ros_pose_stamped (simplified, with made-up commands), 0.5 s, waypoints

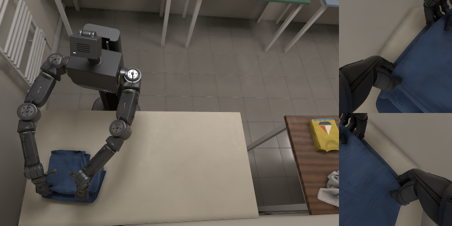R 694 -121 45, -23 0 -97, 95 20 -22, 4, tips 17 36 102, 20 54 106, 4 52 105, -11 50 103, -23 49 91. L 689 53 45, -22 -2 -97, -97 15 22, 3, tips 17 -35 103, 21 -53 106, 4 -50 105, -11 -47 103, -23 -46 92. Base. Camera 760 382 1445, -42 5 -91, -15 98 12
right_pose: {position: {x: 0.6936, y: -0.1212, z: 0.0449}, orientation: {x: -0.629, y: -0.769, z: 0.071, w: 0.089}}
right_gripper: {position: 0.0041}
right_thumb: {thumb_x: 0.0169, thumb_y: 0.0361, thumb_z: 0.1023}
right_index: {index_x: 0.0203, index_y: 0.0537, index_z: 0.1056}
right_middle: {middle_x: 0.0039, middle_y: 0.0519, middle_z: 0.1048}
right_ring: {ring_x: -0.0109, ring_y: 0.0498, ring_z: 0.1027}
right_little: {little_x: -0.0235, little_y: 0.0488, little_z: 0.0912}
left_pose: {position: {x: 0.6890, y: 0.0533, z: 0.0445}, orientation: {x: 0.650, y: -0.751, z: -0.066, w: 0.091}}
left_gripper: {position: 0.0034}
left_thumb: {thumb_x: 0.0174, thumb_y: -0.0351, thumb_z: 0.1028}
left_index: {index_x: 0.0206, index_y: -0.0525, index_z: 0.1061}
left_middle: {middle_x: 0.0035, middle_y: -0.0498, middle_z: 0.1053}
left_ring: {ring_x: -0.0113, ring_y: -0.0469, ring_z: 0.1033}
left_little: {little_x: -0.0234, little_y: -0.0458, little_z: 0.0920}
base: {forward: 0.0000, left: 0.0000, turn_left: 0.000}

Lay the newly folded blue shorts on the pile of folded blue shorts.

right_pose: {position: {x: 0.7025, y: -0.1209, z: 0.0443}, orientation: {x: -0.630, y: -0.771, z: 0.056, w: 0.077}}
right_gripper: {position: 0.0201}
right_thumb: {thumb_x: 0.0126, thumb_y: 0.0198, thumb_z: 0.1044}
right_index: {index_x: 0.0174, index_y: 0.0589, index_z: 0.1056}
right_middle: {middle_x: 0.0037, middle_y: 0.0590, middle_z: 0.1051}
right_ring: {ring_x: -0.0109, ring_y: 0.0579, ring_z: 0.1027}
right_little: {little_x: -0.0236, little_y: 0.0581, little_z: 0.0924}
left_pose: {position: {x: 0.6971, y: 0.0531, z: 0.0442}, orientation: {x: 0.651, y: -0.753, z: -0.050, w: 0.082}}
left_gripper: {position: 0.0169}
left_thumb: {thumb_x: 0.0124, thumb_y: -0.0211, thumb_z: 0.1048}
left_index: {index_x: 0.0178, index_y: -0.0578, index_z: 0.1060}
left_middle: {middle_x: 0.0030, middle_y: -0.0579, middle_z: 0.1053}
left_ring: {ring_x: -0.0107, ring_y: -0.0551, ring_z: 0.1021}
left_little: {little_x: -0.0224, little_y: -0.0556, little_z: 0.0920}
base: {forward: 0.0002, left: -0.0004, turn_left: 0.000}
